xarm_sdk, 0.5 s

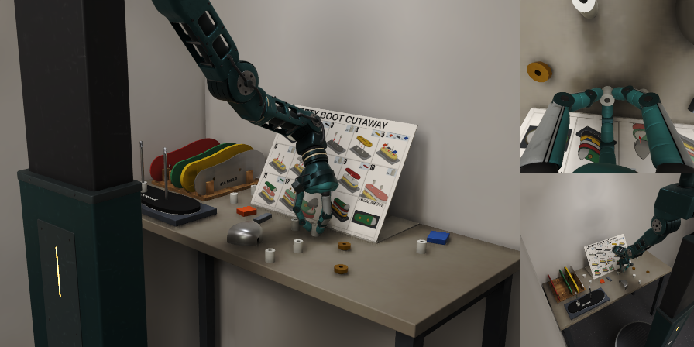R 470 -113 86, 0 0 -100, 42 91 0, 16, tips 0 -16 152, 14 8 152, -14 8 152. Base. Camera -824 -1047 662, 73 63 -27, 65 -76 0
arm.set_servo_cartesian([470.0, -113.2, 85.6, 179.9, 0.0, 155.0])
arm.set_gripper_position(91)
arm.move_thumb(0.0, -16.2, 152.1)
arm.move_index(14.4, 8.3, 151.8)
arm.move_middle(-13.6, 7.9, 152.4)
base.move(0.0, 0.0, 0.0)

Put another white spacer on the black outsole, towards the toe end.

arm.set_servo_cartesian([469.4, -109.1, 124.3, 179.9, 0.1, 156.5])
arm.set_gripper_position(6)
arm.move_thumb(0.0, -5.8, 147.2)
arm.move_index(1.2, 0.8, 144.5)
arm.move_middle(0.4, 0.4, 144.6)
